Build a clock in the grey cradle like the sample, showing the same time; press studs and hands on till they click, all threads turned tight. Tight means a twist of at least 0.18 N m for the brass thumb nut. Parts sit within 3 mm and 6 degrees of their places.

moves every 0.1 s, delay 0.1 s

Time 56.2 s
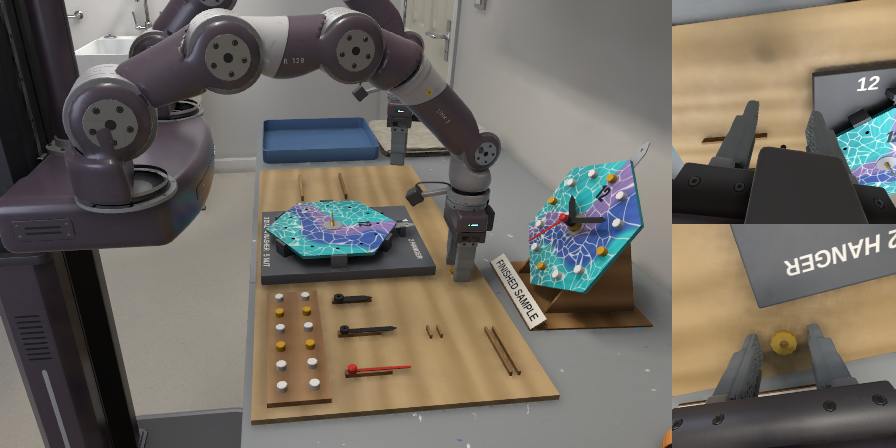C526 R553632461498600500496499600047e501530445 L532604531499600499481499402051e480501525

R499499500500500500460
R499499500500500500460
R499499499500500500464
hold
hold
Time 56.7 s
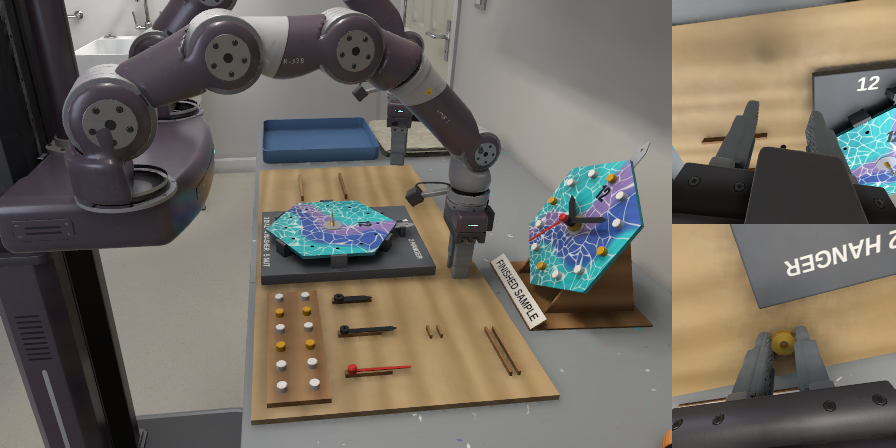C526 R553632460498600500496500600024e501530445 L532604531499600499481499402051e480501525

hold
R499494500
R498488500
R496480501500496500500
R493476502500490500500
R486479505500476500500
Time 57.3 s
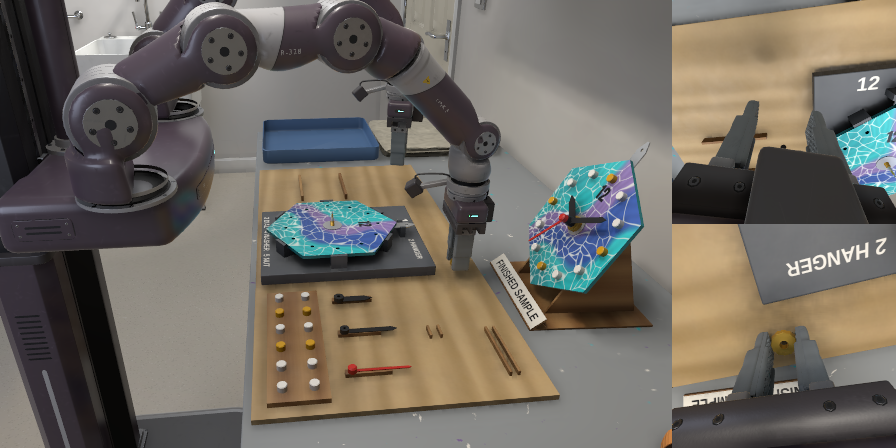C526 R551625461499600500490499599024e499524445 L532604531499600499481499402051e480501525

R478485508500463501500
R474489510500455501500
R473490511501454500500
R473490511501453500500
R473490510500453500500
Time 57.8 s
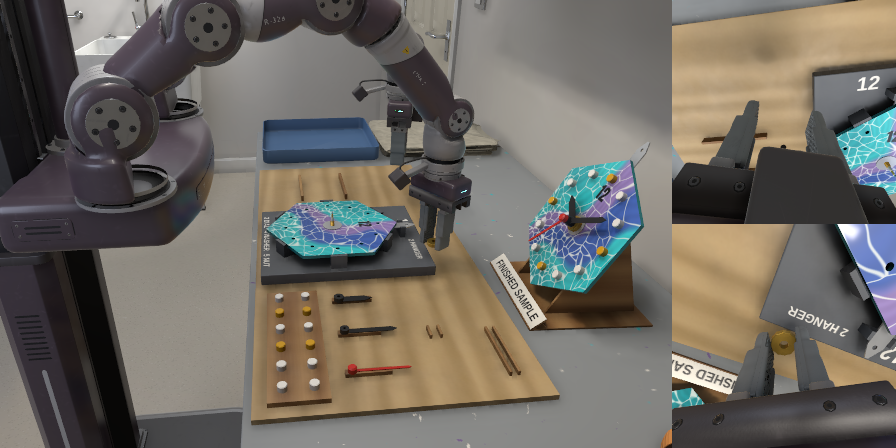C526 R539619466499600501424499565024e492513448 L532604531499600499481499402051e480501525

R473490510500453500500
R473491510500454501500
R473491510500454501500
R473492510501453500500
R474491510501453500500
